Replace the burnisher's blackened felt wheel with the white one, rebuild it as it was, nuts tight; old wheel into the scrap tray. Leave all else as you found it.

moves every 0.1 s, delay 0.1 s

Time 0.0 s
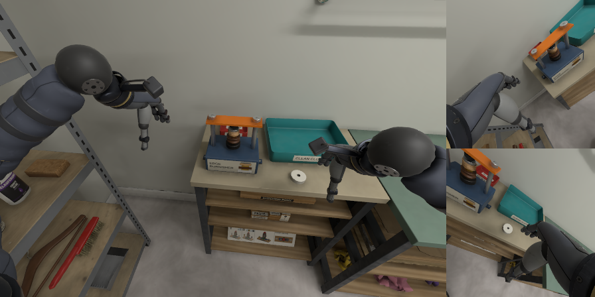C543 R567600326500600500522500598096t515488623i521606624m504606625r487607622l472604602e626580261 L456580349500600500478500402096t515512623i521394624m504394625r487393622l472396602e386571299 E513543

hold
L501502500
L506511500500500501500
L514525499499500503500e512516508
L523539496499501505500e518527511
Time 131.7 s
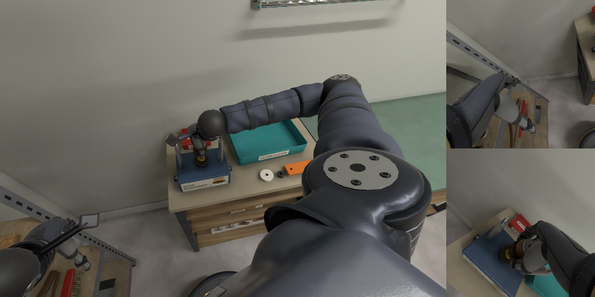C550 R479630356500600500455500589042t516516624i521573626m504574626r488567622l472568610e570570347 L416624277500600500568500427096t515512623i521394624m504394625r487393622l472396602e398613196 E457550

R504468504
R509473509500501500500
R520475517
R531477523500502500500
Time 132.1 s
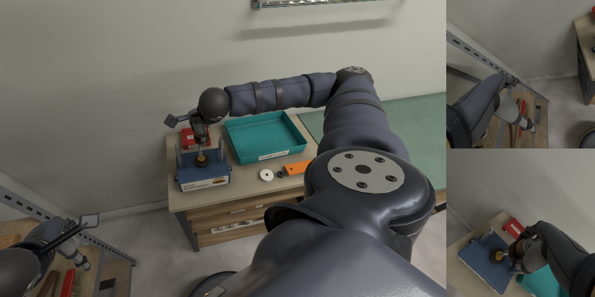C550 R482617359500600500455500590042t516516624i521572626m504574625r488567622l472568610e573565346 L416624277500600500568500427096t515512623i521394624m504394625r487393622l472396602e398613196 E457550

R540483522500503500500
R545490517500503500500
R544500506500504500500t499518497
R540509494500504500500
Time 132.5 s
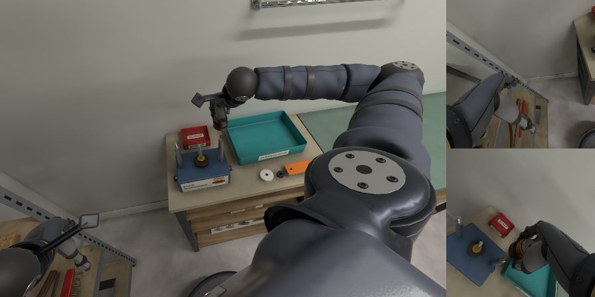C551 R502611367500600500460500592042t516516624i521572626m504574625r488567622l472568610e592557334 L416624277500600500568500427096t515512623i521394624m504394625r487393622l472396602e398613196 E457550

R535520484500504500500
R530530476500504500500r500497499
R523537473500504500500
R517541473500505500500
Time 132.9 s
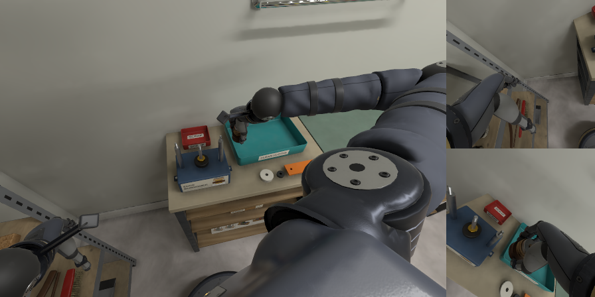C550 R514621360500600500465500594042t515516624i521572626m504574625r488566622l472568610e601552327 L416624277500600500568500427096t515512623i521394624m504394625r487393622l472396602e398613196 E457550

R512544475500505499500
R509546478500504499500
R506548482500503500500
R504549485500503500500
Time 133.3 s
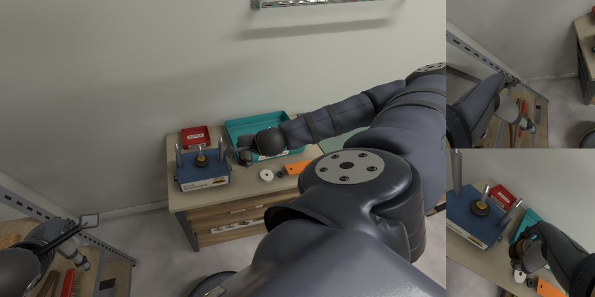C550 R520644349500600500472500596042t515516624i521572626m504574625r488566621l472568610e598556329 L416624277500600500568500427096t515512623i521394624m504394625r487393622l472396602e398613196 E457550

R503548489500503500500
R502545494e481523514
R501538497
R499528499
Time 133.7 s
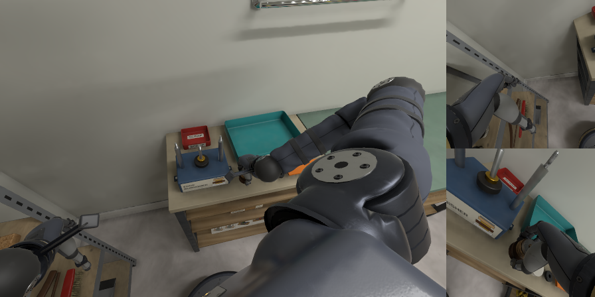C551 R521664345500600500474500597042t515516624i521572626m504574625r488566621l472568610e590567335 L416624277500600500568500427096t515512623i521394624m504394625r487393622l472396602e398613195 E457550

R500519499
R500511500
R500504500
hold
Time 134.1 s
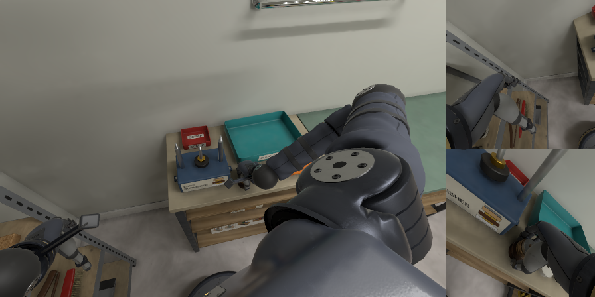C550 R521670345500600500474500597042t515516624i521572626m504574625r488566621l472568610e588570337 L416624277500600500568500427096t515512623i521394624m504394625r487393622l472396602e398613195 E457550

hold
R500500500t501514498i500492498m500494499r500499500
Rt500506500i500497500m500498500r500499500
Rt500499500i500501500m500501500r500501500l500501500
Rt500498500i500502500m500502500r500502500l500502500
Rt500497500i500503500m500503500r500504500l500504500
Rt500496500i500504500m500504500r500505500l500505500
Rt500491500i500513500m500511500r500519500l500518500
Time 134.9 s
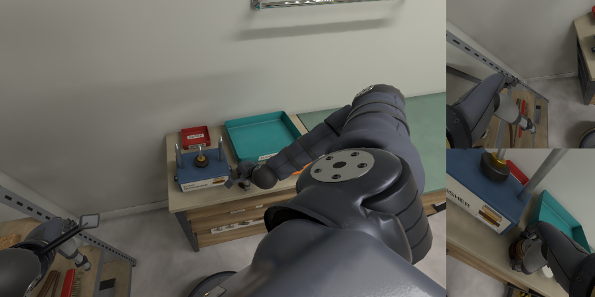C550 R521670345500600500474500597048t515513625i521575626m504577626r488569622l472571610e588570337 L416624277500600500568500427096t515512623i521394624m504394625r487393622l472396602e398613196 E457550

Rt500494500r500516500l500517500
Rr500513500
Ri500502500
Rt500501500r500502500
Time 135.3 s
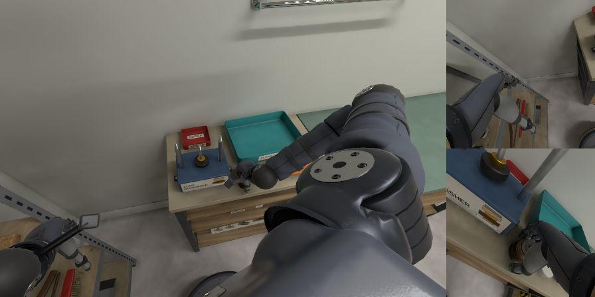C550 R521670345500600500474500597065t515507625i521587626m504587626r488587622l472589609e588570337 L416624277500600500568500427096t515512623i521394624m504394625r487393622l472396602e398613196 E457550

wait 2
R500490500t500497500i500503500m500503500r500504500l500503499
R500479500
R500465500r500503500
R500454501
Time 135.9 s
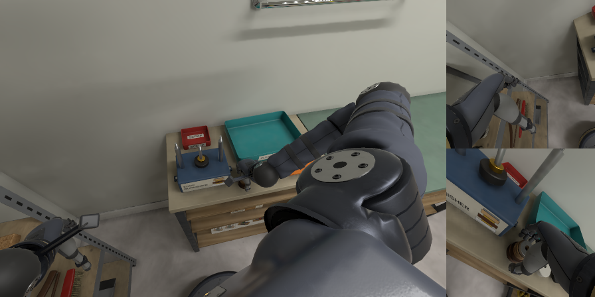C551 R521666345500600500474500597068t515505625i521589626m504589626r487590622l472591609e590568336 L416624277500600500568500427096t515512623i521394624m504394625r487393622l472396602e398613195 E457550

R499450507500499500500
R496450515500498500500
R492452522500497500500
R489455527500496500500
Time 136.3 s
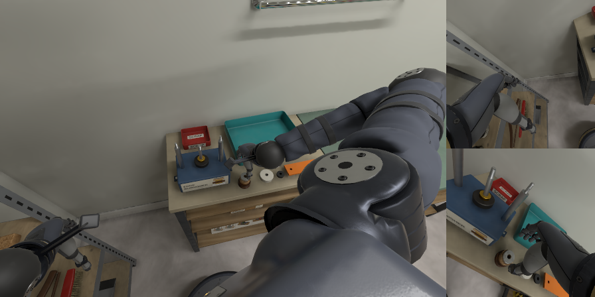C550 R519642350500600500473500596070t515504625i521589626m504590626r487590622l472592608e599555329 L416624277500600500568500427096t515512623i521394624m504394625r487393622l472396602e398613196 E457550

R484458530500495500500
R479460531500495500500
R473463528500495500500
R466467523500495500500
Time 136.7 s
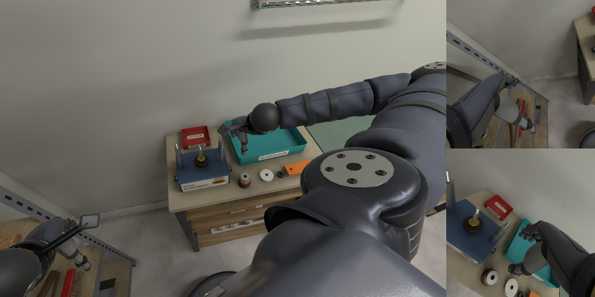C550 R512623363500600500466500594070t515504625i521589626m504590626r487590622l472592608e597555330 L416624277500600500568500427096t515512623i521394624m504394625r487393622l472396602e398613196 E457550

R458474512500495500500
R452482500500495500500e463511530
R452495486500495500500e460512527
R455506477500496500500e459513524
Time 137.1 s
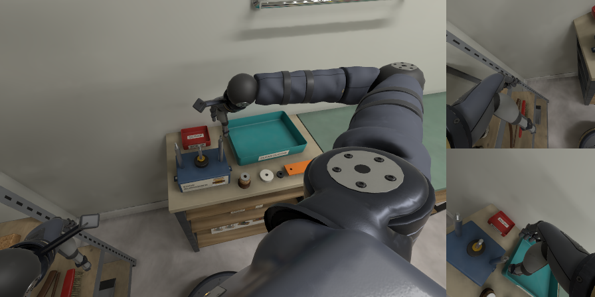C551 R495614367500600500459500591070t515504625i521589626m504590626r487590622l472592608e587559339 L416624277500600500568500427096t515512623i521394624m504394625r487393622l472396602e398613195 E457550

R466521475500498500500
R477529480501498501500
R488536488500499501500
R497538495
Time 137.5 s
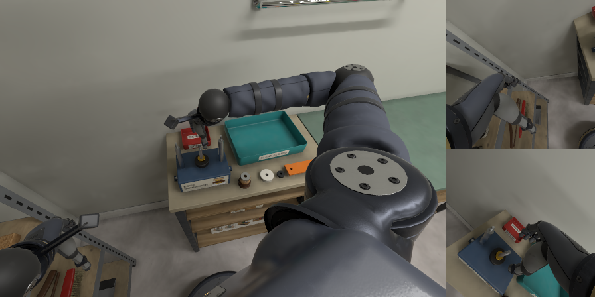C550 R479623357500600500455500589070t515504625i521589626m504590626r487590622l472592608e571567347 L416624277500600500568500427096t515512623i521394624m504394625r487393622l472396602e398613196 E457550

R500538499
R500537500
R500536500
R501532500
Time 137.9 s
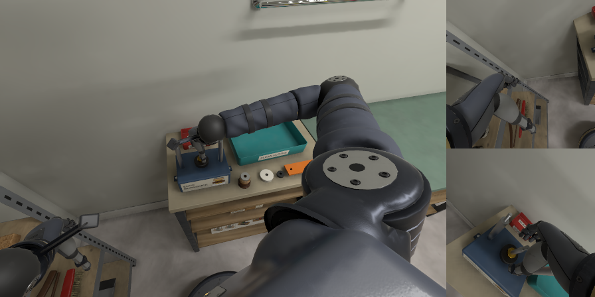C550 R479640356500600500455500589070t515504625i521589626m504590626r487590622l472592608e568574347 L416624277500600500568500427096t515512623i521394624m504394625r487393622l472396602e398613196 E457550

R501522500
R500512500
R500505500
hold
